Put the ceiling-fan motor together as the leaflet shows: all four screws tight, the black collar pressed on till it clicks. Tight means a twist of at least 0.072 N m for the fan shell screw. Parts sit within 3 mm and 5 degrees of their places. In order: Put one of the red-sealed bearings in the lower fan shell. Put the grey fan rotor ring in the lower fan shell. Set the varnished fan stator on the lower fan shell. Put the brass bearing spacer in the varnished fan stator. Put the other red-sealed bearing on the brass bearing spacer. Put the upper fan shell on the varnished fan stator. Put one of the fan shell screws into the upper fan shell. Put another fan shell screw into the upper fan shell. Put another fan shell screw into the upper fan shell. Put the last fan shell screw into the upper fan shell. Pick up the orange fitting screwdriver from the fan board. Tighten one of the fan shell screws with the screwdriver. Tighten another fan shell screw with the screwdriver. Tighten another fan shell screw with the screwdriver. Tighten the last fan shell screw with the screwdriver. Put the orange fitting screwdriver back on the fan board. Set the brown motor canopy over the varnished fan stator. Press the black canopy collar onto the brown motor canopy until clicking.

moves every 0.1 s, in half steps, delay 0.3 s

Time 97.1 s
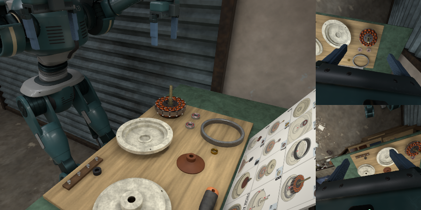C530 R430542406500600500558499582110e361501379 L505553451500600500557500582110e498509526

hold
B502498500
B506494502
B512487504
B517481505
B523475507
B527471508
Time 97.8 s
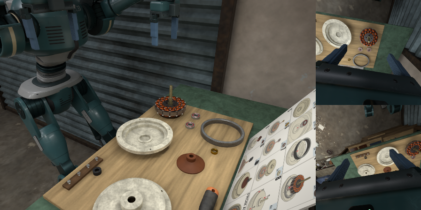C530 R431542402500600500557500582110e362501376 L506553448500600500557501582110e498509523

B530467509
B532465509
B533464510
B533464510
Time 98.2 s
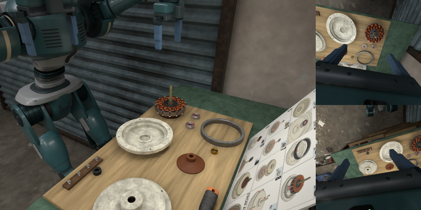C530 R435542388500600500556500583110e367501360 L509553436500600500555500583110e500509510

B532466510
B530469509
B526473508
B521477506
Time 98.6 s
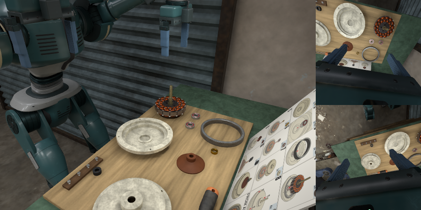C530 R442542367500600500553499585110e374501339 L514553417500600500552500585110e502509493

B516482505
B510489503
hold
hold
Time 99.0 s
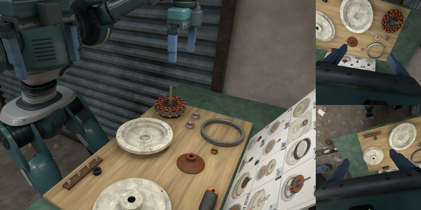C530 R446542357500600501552499586110e379501325 L517553408500600500551500586110e504509482

hold
hold
hold
hold
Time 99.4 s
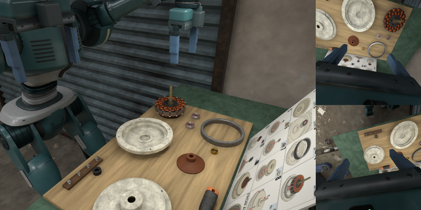C530 R446542356500600500551500586110e380501324 L517553407500600500551500586110e505509481

hold
R507510488500526500500 L508506512500474500500
R512522475500552500500 L514514524500448500500
R516530467500568500500 L520520532500432500500
R520530465500574500500e500500500 L522520536500426500500
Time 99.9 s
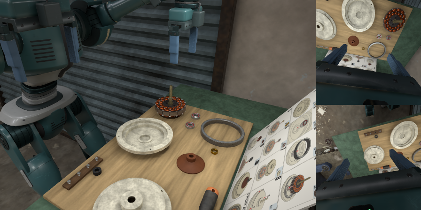C530 R446542356500600500552500585110e380502324 L517553407500600500550500587110e505509481

R518532463500578500500e501496502 L522520536500422500500
R518532463499578498500e503498501 L522520536500422500500
R518532463499576498500e504502499 L522520536500424500500
R518530463500576500500e507502500 L522522536500424500500
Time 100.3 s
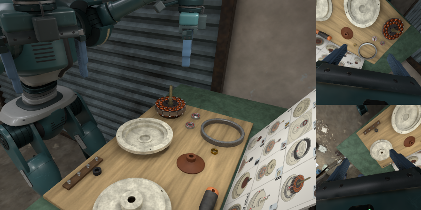C530 R450549348500600501590500543110e380502324 L522558415500600500495500600110e505510488

R518532463498578501500e510500500 L522522536500422500500
R518532463498578501500e512504499 L522520536500422500500
R518532463500576500500e513518491 L523520537500422500500e496498529
R518532463499576498500 L522520536499424498500e495498528
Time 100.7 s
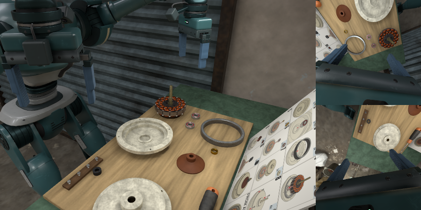C530 R454555341500600500600500496110e381502323 L526561421500600500449500586110e505510495

R518532463499578498500e513518491 L522520536500424500500e496500527
R520532465499578498500e515522490 L522520536500422500500e498504526
R520530462500578500500 L524520535500422500500e497502524
R518532463500576500500e517520493 L522522536500424500500
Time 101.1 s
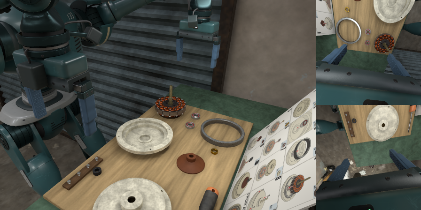C530 R458561333500600500582500443110e384506322 L531566429500600500411500546110e505510501

R517532464499576498500e516524491 L522522536500424500500
R517532464499576498500 L522520536500424500500
R518528466500572500500 L521518531500428500500
R516524470500562500500 L518516529500438500500
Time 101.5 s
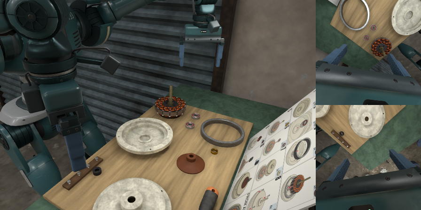C530 R462568326500600500539500408110e388510320 L535570436500600500400500491110e504511506

R510516483498538501500 L511510519500462500500
Re503508498
R500500500 L500500500
hold
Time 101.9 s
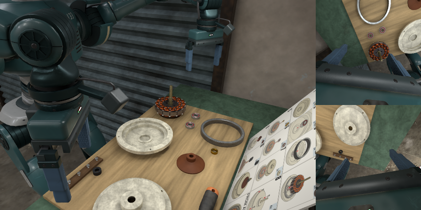C530 R465574319500600501492501400110e391512320 L539574443500600500416500446110e503513509

E501501
E507505
E515510
E516510
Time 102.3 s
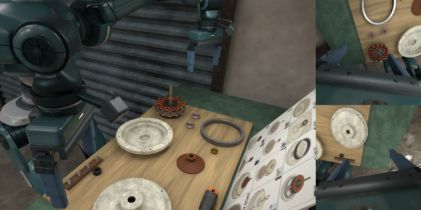C530 R465574319499600500490500401110e391513320 L540574443500600500417500444110e503513509

hold
hold
hold
hold
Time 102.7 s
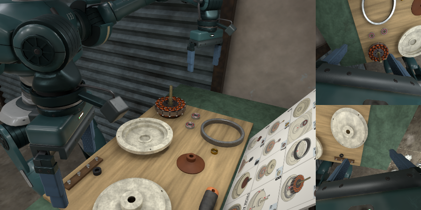C530 R465574319499600500490500400110e391513320 L540574443500600500417500444110e503513509

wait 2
L500504500500500500485
L498522497
L496544493500502500468
L497562490500504500500e508514490
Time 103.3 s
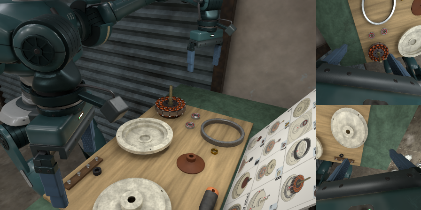C530 R465574319500600500490500400110e391513320 L540574443500600500417500444110e503513509

L496570489500506500467
L494572490500506500500
L494572490500506500478
L494576490500506500500
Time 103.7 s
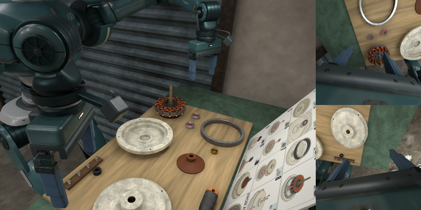C530 R465574319500600500490500400110e391513320 L539586441500600500416500446073e505516508

L495576487499504498495
L495572491499504498500
L497558495
L499534498
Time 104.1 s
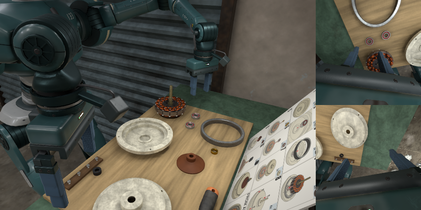C530 R465574319500600500490500400110e391513320 L537601439500600500414500450050e508522504

hold
hold
hold
hold
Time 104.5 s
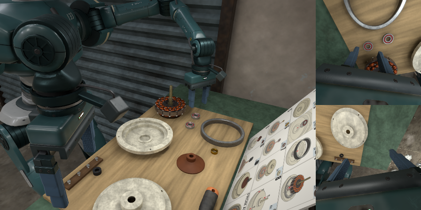C530 R465574319500600500490500400110e391513320 L537609438500600500413500451050e509525503

L499520503e503520505
L498540504e506536506
L497552507e507540503
L498548504e505528497
L498540504
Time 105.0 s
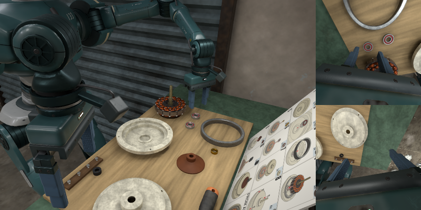C530 R465574319500600500490500400110e391513320 L537613439500600500413500451050e510529503

L498532501
hold
L500506500
hold
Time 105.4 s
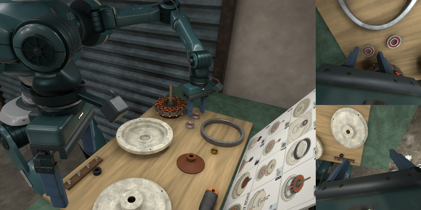C530 R465574319499600500490500400110e391513320 L536622440500600500413500451050e511534503

L500500500500500500460
L500500500500500500460
L500500500500500500460
L500500500500500500461
hold
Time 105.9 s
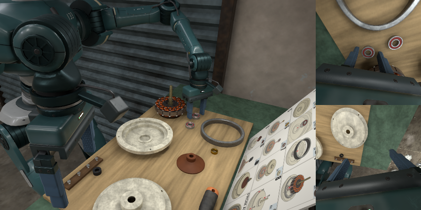C530 R465574319499600500490500400110e391513320 L536623440500600500413500451043e511534503

hold
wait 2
L500472500
L495444496
L473424479
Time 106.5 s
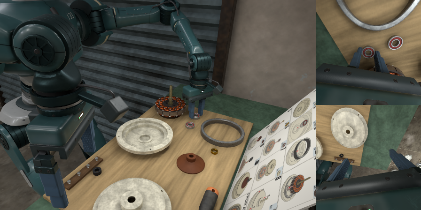C530 R465574319499600500490500400110e391513320 L536622440500600500413500451034e511534503

L448428459
L431438443e498460469
L423454437
L415472432
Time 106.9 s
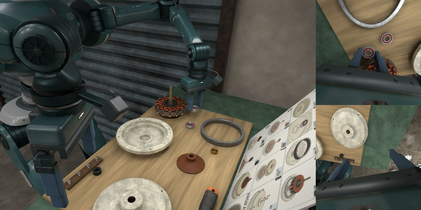C530 R465574319499600500490500400110e391513320 L531609435501600500413500451034e510528503

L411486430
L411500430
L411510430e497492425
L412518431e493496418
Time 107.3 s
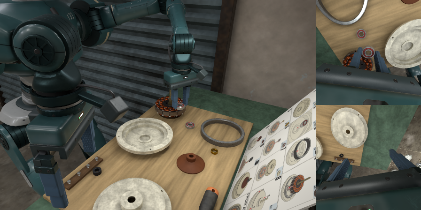C530 R465574319499600500490500400110e391513320 L514603421500600500413500451034e510522493

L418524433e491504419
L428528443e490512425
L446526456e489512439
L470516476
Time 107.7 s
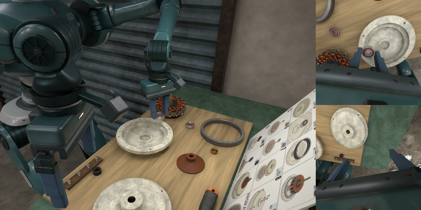C530 R465574319500600500490500400110e391513320 L494607406500600500413500451023e509522476

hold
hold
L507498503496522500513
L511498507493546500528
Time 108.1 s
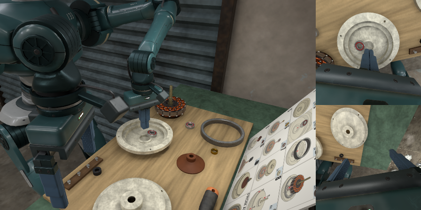C530 R465574319499600500490500400110e391513320 L488609401500600500413500451000e507523467

L515496510491562501500
L515496510489568502535
L515496510489568504500
L516496511489568504523
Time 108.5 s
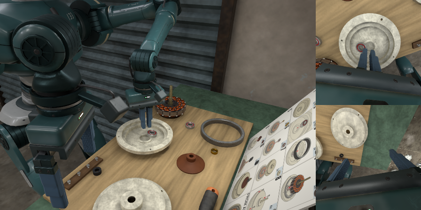C530 R465574319500600500490500400110e391513320 L490609403499600495402498482022e508525472

L516494511490570506500
L512498512490566506500
L509512511494552506500
L509524507496534505500
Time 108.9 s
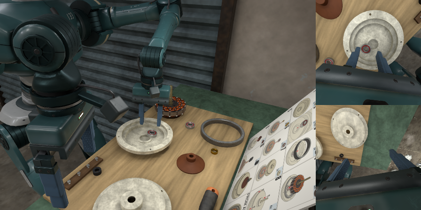C530 R465574319500600500490500400110e391513320 L493608405492599489403495525050e511528481

L504520502499516503500
L501508502500506500500
hold
hold
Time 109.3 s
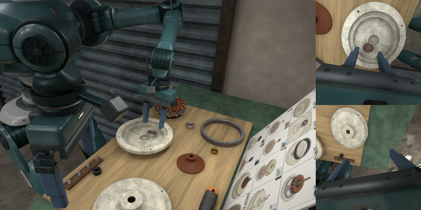C530 R465574319499600500490500400110e391513320 L495611406486598489414493551050e512533484

L499518498503500501500e499502487
L495534496504500500500
L493538497
L496528498
